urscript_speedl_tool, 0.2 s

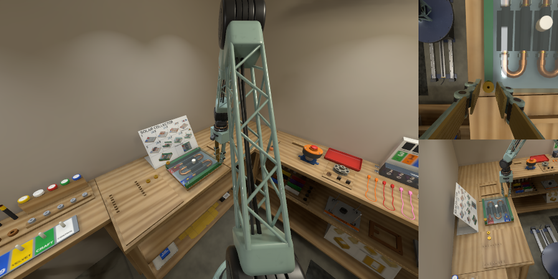R 73 667 806, 0 100 0, -59 0 81, 37. Base. Camera 759, 0 53 85, 100 0 0

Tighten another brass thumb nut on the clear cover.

speedl(in_tool([-0.003, 0.000, 0.001, 0.00, 0.01, -1.45]), a=5)
rq_move(255)
set_base([0.000, 0.000, 0.00])
